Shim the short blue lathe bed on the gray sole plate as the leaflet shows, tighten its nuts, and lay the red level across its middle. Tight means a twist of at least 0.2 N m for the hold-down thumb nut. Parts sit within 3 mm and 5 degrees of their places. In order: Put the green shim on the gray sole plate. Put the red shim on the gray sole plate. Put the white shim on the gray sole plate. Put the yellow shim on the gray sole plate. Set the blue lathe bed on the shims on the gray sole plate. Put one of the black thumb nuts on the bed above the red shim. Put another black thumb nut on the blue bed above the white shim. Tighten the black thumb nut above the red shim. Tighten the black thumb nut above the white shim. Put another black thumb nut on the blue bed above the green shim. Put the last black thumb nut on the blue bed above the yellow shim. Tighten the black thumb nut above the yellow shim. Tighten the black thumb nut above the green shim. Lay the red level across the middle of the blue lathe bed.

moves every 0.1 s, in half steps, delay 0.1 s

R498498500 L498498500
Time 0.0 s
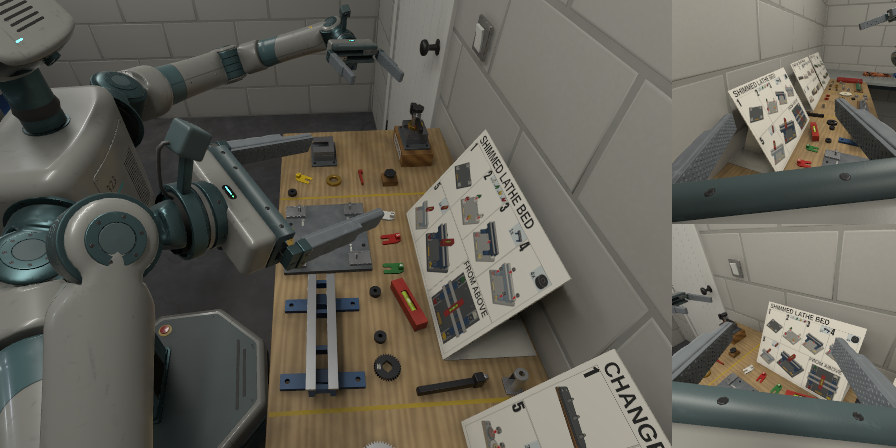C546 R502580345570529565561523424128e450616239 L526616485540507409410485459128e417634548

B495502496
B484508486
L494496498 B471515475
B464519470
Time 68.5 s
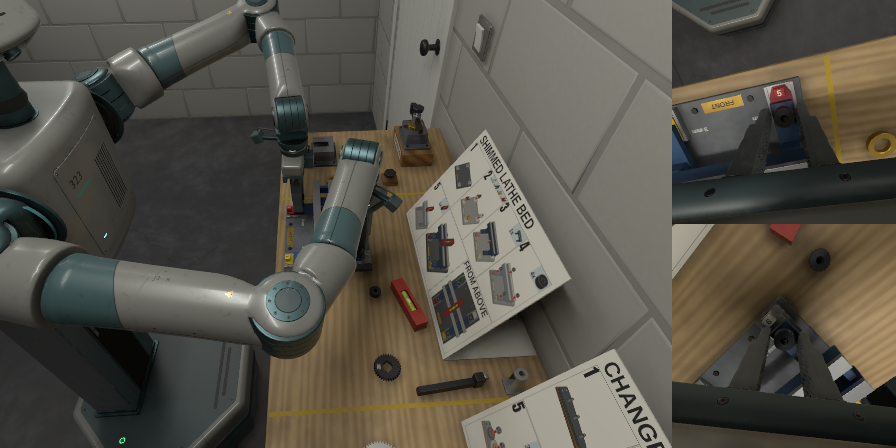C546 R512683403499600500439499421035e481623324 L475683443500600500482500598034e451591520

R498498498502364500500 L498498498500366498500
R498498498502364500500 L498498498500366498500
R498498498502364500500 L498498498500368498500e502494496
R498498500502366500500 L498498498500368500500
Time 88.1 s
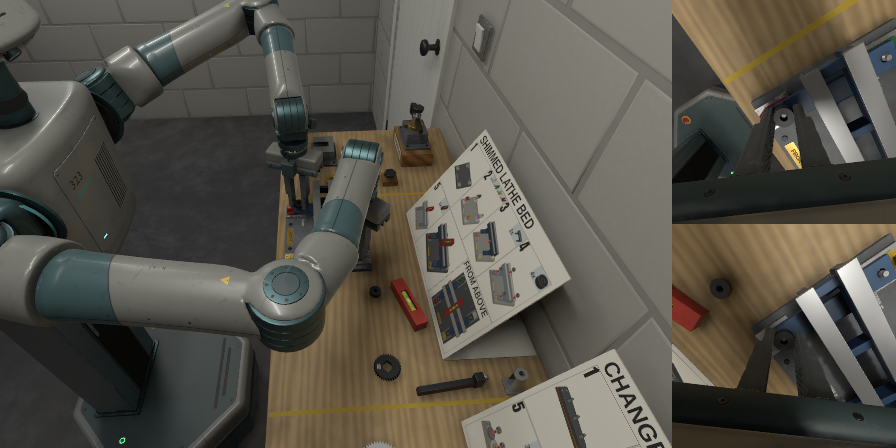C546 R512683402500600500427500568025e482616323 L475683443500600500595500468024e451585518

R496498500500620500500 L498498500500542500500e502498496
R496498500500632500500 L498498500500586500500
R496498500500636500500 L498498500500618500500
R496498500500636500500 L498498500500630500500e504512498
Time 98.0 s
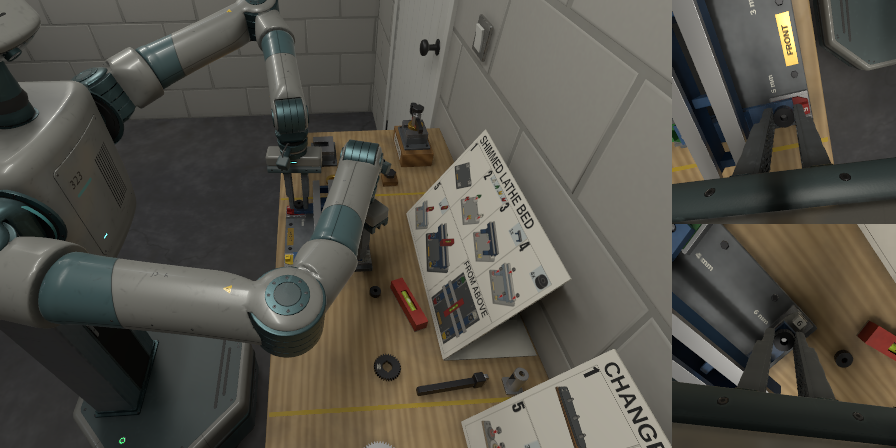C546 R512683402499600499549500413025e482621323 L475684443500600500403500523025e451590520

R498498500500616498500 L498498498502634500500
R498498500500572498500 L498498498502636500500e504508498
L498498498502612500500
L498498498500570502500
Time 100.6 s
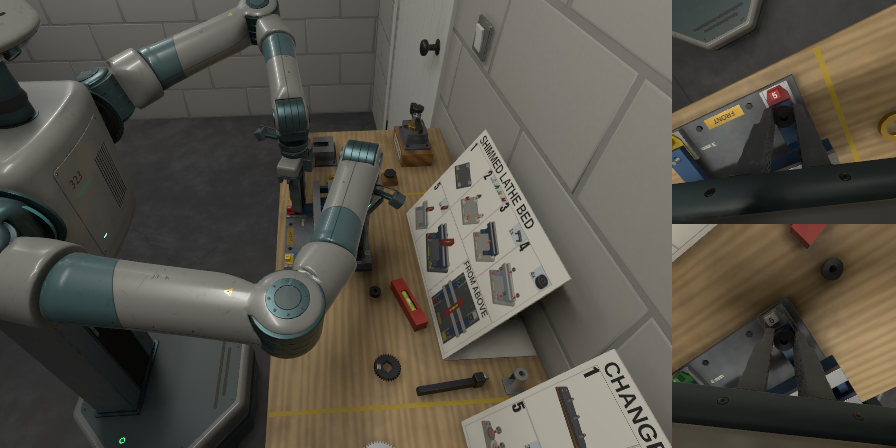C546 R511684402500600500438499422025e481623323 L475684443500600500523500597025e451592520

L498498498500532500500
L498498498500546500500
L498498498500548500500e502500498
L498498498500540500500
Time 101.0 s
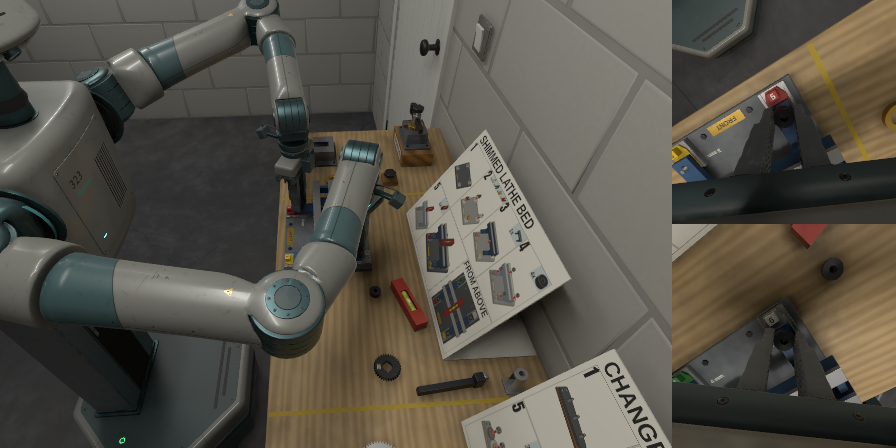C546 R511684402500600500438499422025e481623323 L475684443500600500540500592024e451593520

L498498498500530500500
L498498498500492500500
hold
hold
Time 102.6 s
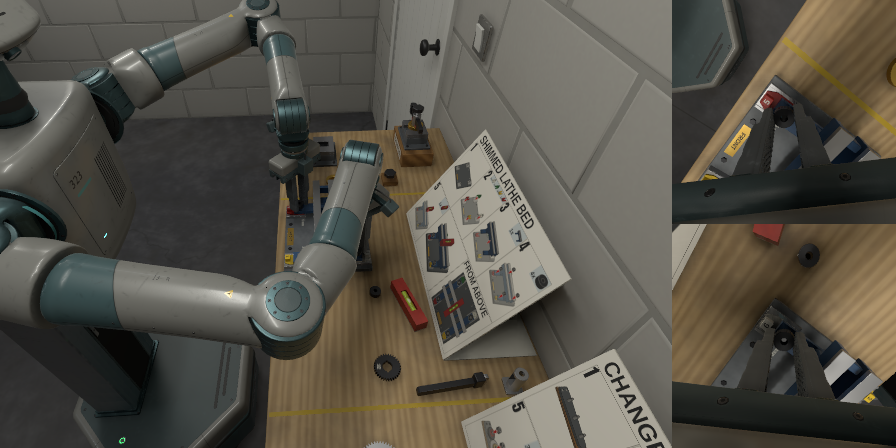C546 R512684402499600500414499449025e481624323 L475684443499600500567500574025e451593520

R498498498500518500500 L498498498500512500500
R498498498500518500500 L498498498500514500500
R498498498500518500500 L498498498500514500500
R498498498500518500500 L498498498500514500500
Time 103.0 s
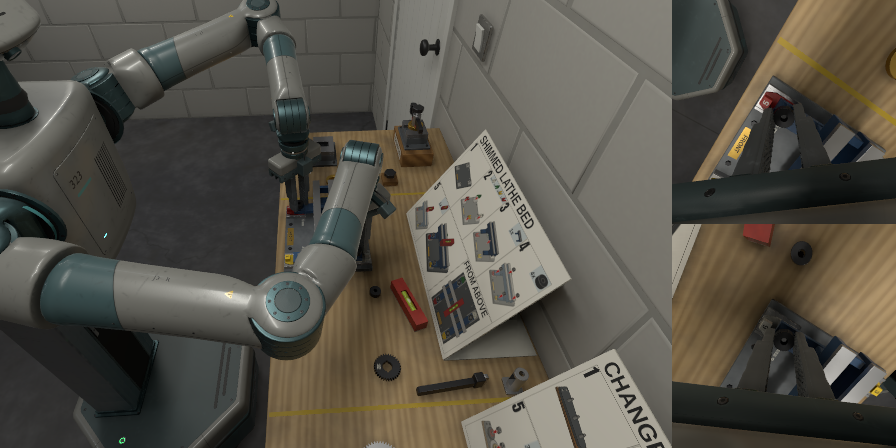C546 R512684402499600500410499457025e481624323 L475684443499600500572500569025e451593520

R498498498498518500500 L498498498500512500500
R498498498498518500500 L498498498500512498500
R498498498500518500500 L498498498500512498500
R498498498500518500500 L498498498500514500500
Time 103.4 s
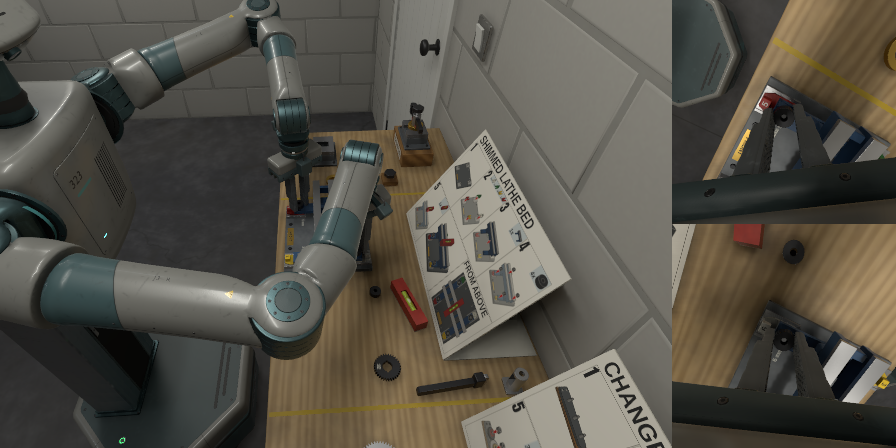C546 R512684402499600499406499465025e481624324 L475684443500600500577500564025e451594521

R498498498500518500500 L498498498500514500500e502494496
R498498498500518500500 L498498498500514500500
R498498498500516500500 L498498498500512500500
R498498498500518500500 L498498498500514500500
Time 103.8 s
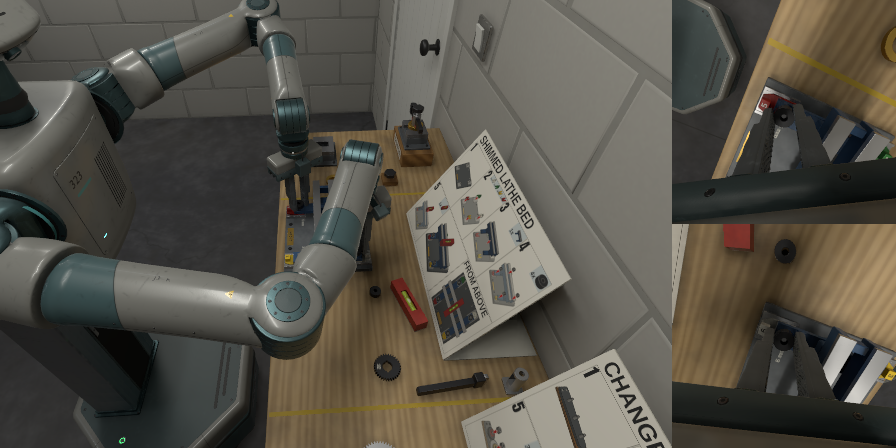C546 R512684402499600500403499475025e481624324 L475684443500600500582500558025e451593520

R498498498500528500500 L498498498500520500500
R498498498500536500500 L498498498500526500500
R496498498500530500500 L498498498500522500500
hold
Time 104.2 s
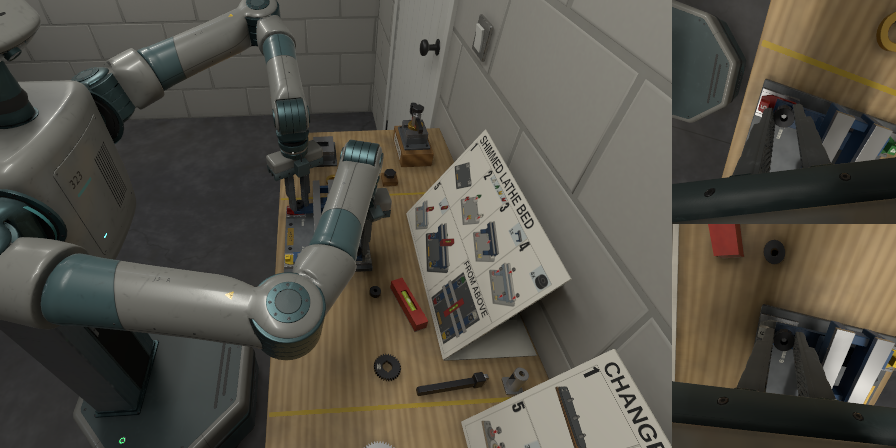C546 R512684402499600500400499491025e481625323 L475684443500600500588500548024e451593520

hold
hold
R496498498500500500515 L498498498500502500515
L498498498500502500511
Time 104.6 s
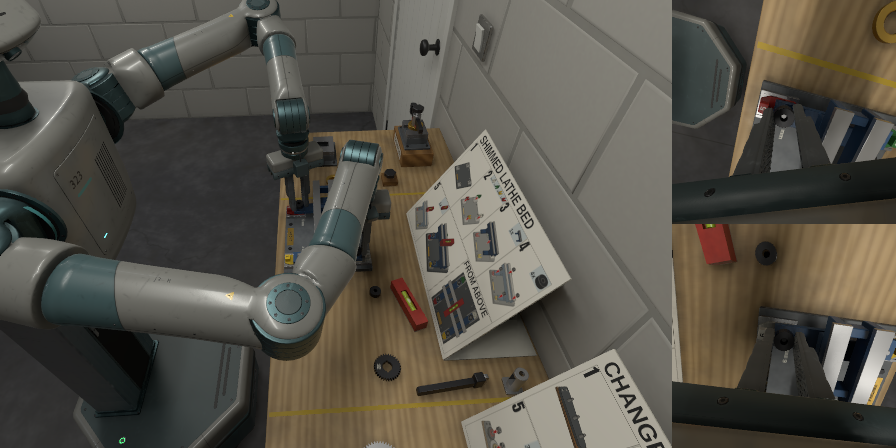C546 R512684402500600500400500495025e481625323 L475684443499600500589500545024e451593520

R498498498
hold
R500496498 L498496500
R498482500 L498476498
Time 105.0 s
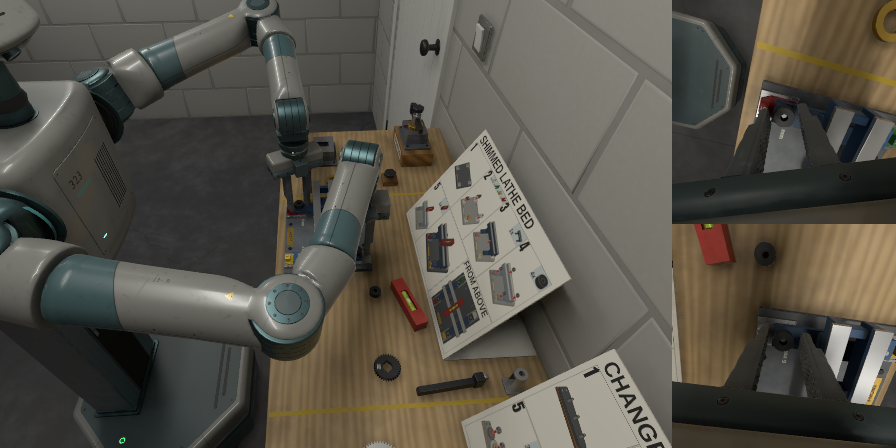C546 R511684402500600500400499495040e481625323 L475684443499600500589501545035e451593520

R498460496500498500500 L500454498500496500500
R498430486500492500500 L504430490500480500500
R497408470500482500500 L509418482500460500500
R496406438500470500500e496426446 L519422467500442500500e509448468
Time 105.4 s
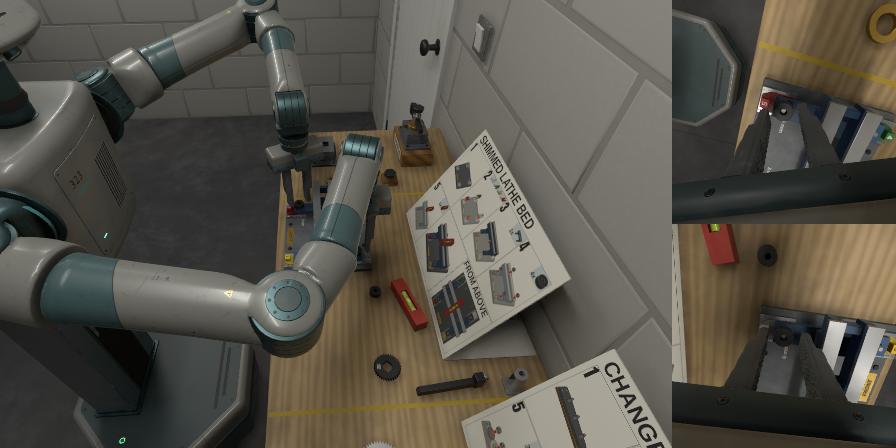C546 R511676401499600500400499492040e482619322 L476676442499600500587501550035e450588520

R495418408500458500500e489430418 L527434457500430500500
R494442380500450500500e478448393 L534450449500426500500
R492464372500446500500 L536462445500424500500
R492482370500442500500 L536474445500422500500
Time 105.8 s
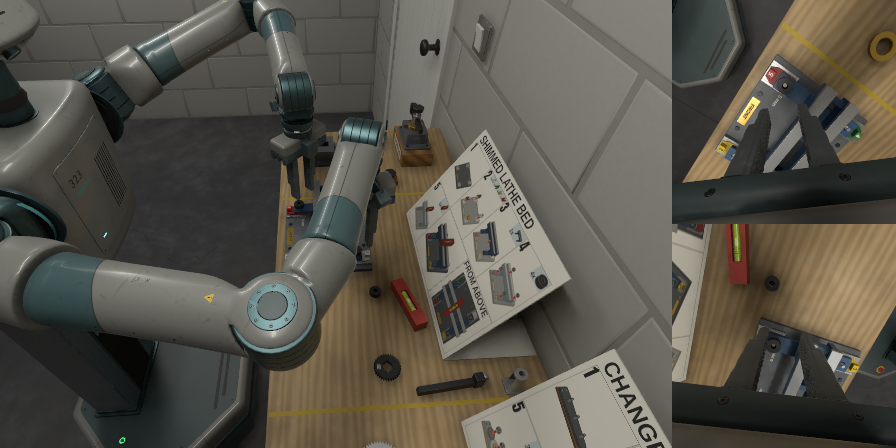C546 R511663386500600500405500468040e479610306 L481665435500600500560501580035e453580512

R492490372500440502500 L536480447500422500500
R494496374498438502500 L534486449500422500500
R494498374498438502500 L534492449500424500500e526482441
R494498378500436500500 L534494451500424498500
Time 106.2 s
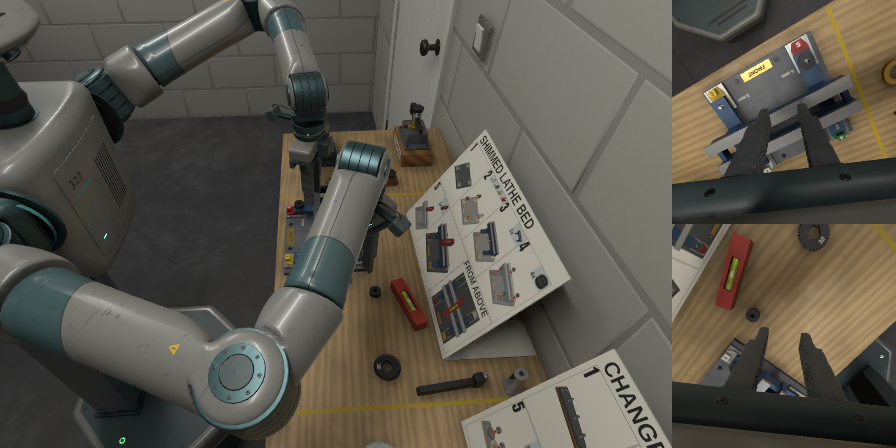C546 R510662364500600500422500437040e472610288 L487662426499600500518500598035e458577503

R492498380500436500500 L534496451500422498500
R492498382500434500500 L532498453500422498500
R492498382498434500500 L532498453500422500500
R494498384498432500500 L531498455500424500500e518488443
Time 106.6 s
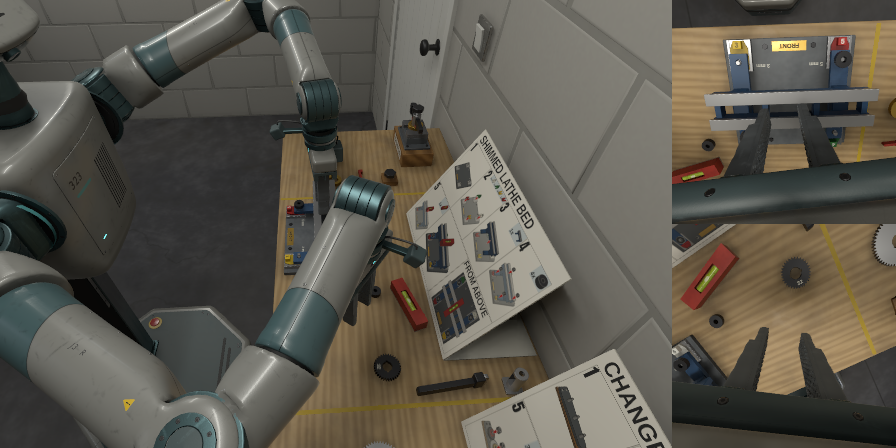C546 R509662343500600500452500412040e462611272 L493662417500600500472500596035e461574493

R494498384500432500500 L531498455500422500500
R492498384500432500500 L531498457500422498500
R492496384500432500500 L531498455500422498500
R492496386498432500500 L531498457500424498500
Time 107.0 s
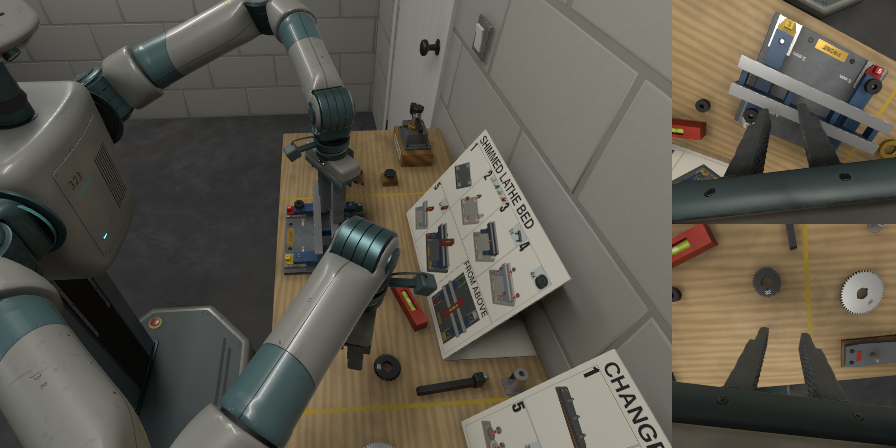C546 R508662323500600500490500401040e451612259 L499662409499600500432499573035e464572483

R494496388498432500500 L531498455498424498500e512492440
R494498388498432500500 L531498457498424498500
R494498386500432500500 L533500457500422498500
R492498384500432500500 L533500455500422500500
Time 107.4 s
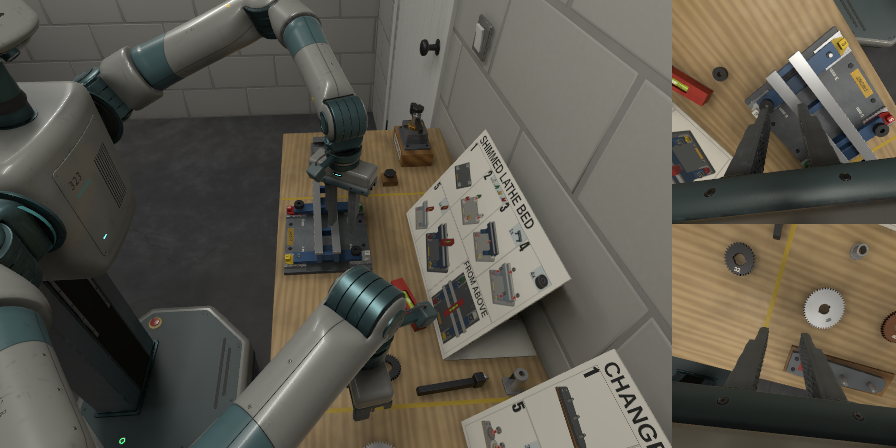C546 R507662304500600500530500405040e441612250 L504662402500600500406500535035e466570473

R494496384500432500500e449496462 L532500453500422500500
R494496384498432500500e451494466 L532504453500424498500
R494496384498434498500e453494470 L532506453500424498500
R492496382498434498500e453496472 L534510453500424498500
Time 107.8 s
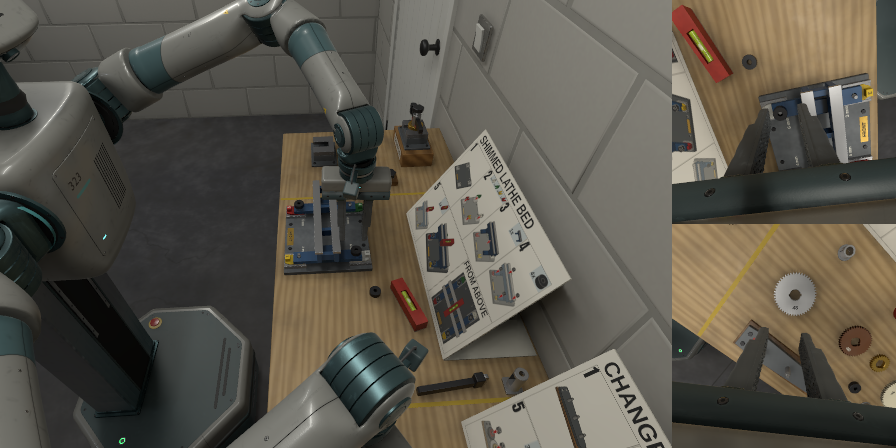C546 R507662283500600500565500424040e432611244 L510663393499600500401500490035e467571461

R492498380500436500500 L534514453498422498500
R492498378500436500500 L534522451498422498500
R494502376498438500500 L534532453500422498500
R492508374498440498500 L531546457500424500500
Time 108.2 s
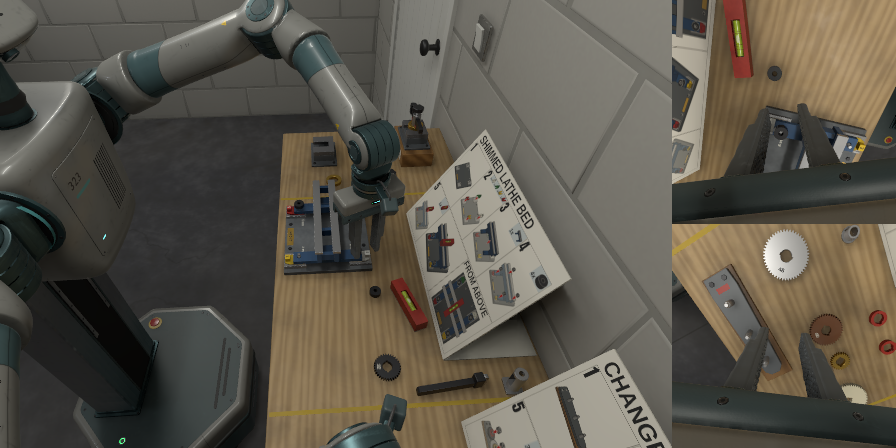C546 R506662262500600501589501454040e424611239 L517666385500600500416500446035e469574450

R494520376498442500500 L525554465500428498500e508540434
R492540384498446500500 L515560477500438498500
R495558400498450500500 L508556488500448498500
R494572430498458498500 L502548498500466498500e512542490
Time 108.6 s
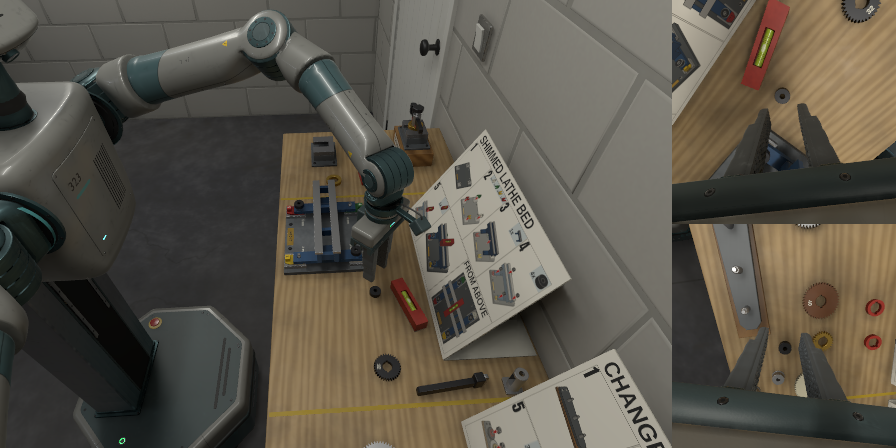C546 R505667241499600501599501486040e420612238 L521675379500600500444500417035e470580441

R497576460498466498500 L498538500e512540500
R497564484498478498500 L498522502
R498546496 L498510502
R498524500
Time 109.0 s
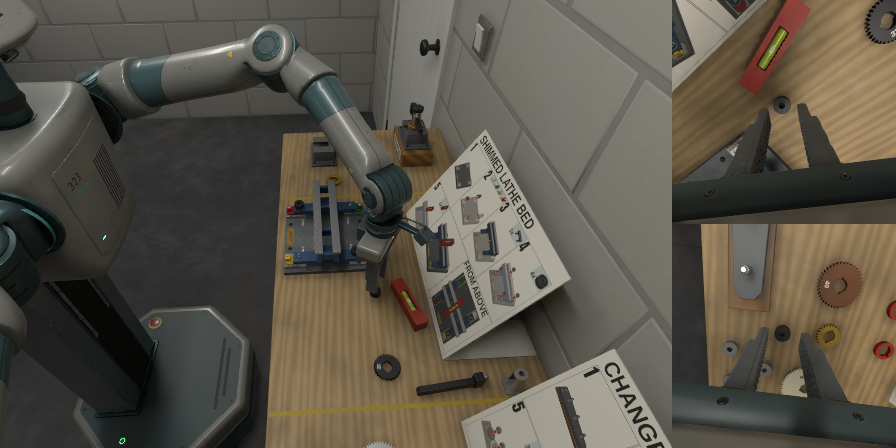C546 R504679234500600500600500505040e419615237 L521682378500600500454500411035e471584441

R496510502
hold
hold
hold
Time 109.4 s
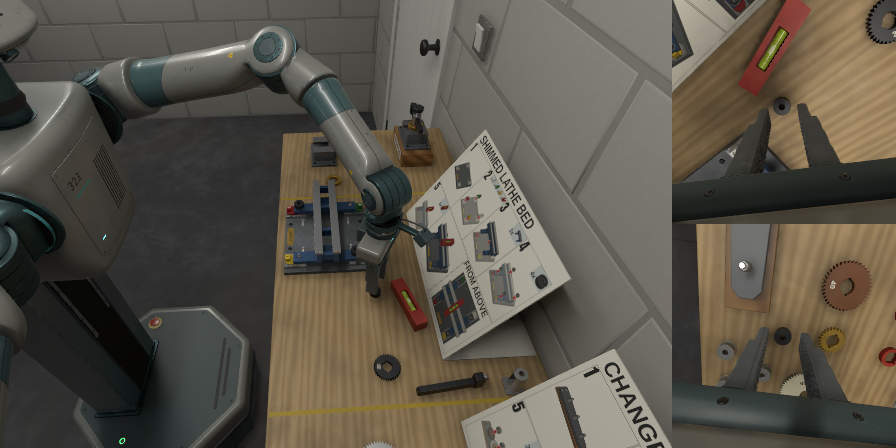C546 R504682234500600500600500505040e418616237 L521682378500600500454500411035e471584441

hold
hold
R498496504 L496498504
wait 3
R498496502
hold
R498498500500500500510 L498500502500498500515
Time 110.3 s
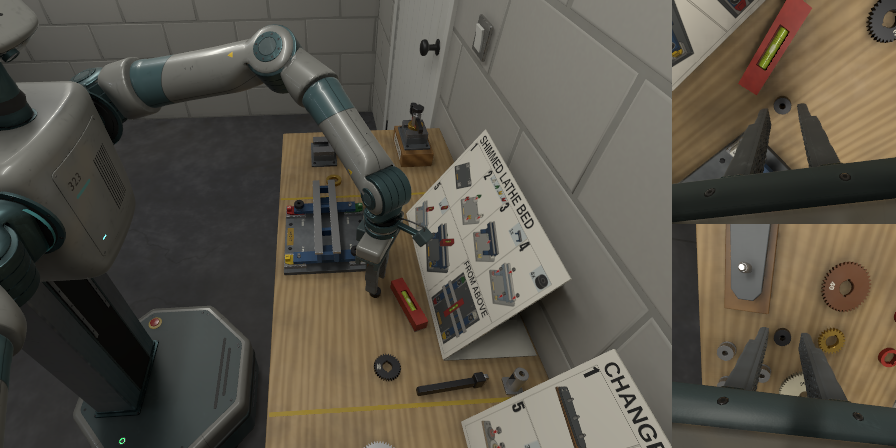C546 R504682234500600500600500505040e419616237 L521682379500600500454500411035e471584442

R498506492 L500512504
R497520482 L500528504498498500500
R497538482 L500542504
R498550490 L500548502498498500500
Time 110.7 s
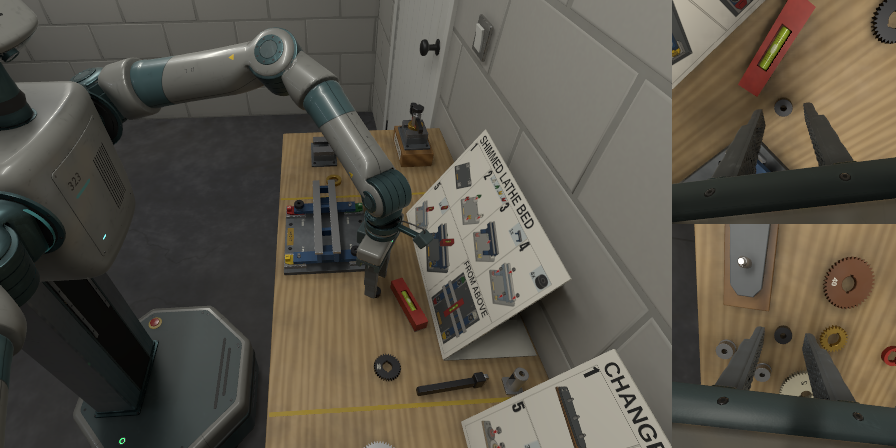C546 R504685231500600500600500505050e419617237 L522686379500600500455500411050e472587442

R498548498 L500542502
R498534500 L498530502
R498518502
R498504502
